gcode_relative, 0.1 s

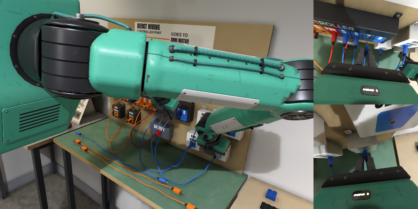R 643 -306 884, 56 1 -83, 0 -100 -1, 11. L 620 -95 997, 58 0 -81, -1 -100 -1, 11. Base. Camera -146 -589 1385, 75 57 -35, 62 -79 5

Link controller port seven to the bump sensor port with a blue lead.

T1 G91 G1 X0.0 Y0.0 Z0.0 A0.1 B0.1 C0.0 S25.4
T2 G91 G1 X0.0 Y0.0 Z0.0 A0.0 B0.0 C0.0 S0.0
